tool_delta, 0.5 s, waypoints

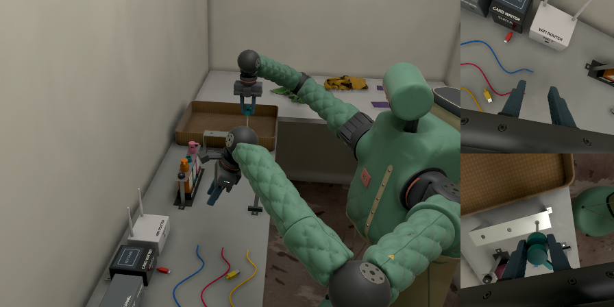R 75 725 1614, 0 100 0, 99 0 -17, 32. L -52 744 1041, -42 91 5, -2 -7 100, 37. Camera 948, 0 50 87, 100 0 0

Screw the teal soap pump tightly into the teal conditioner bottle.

R475481474501500453469 L500500500
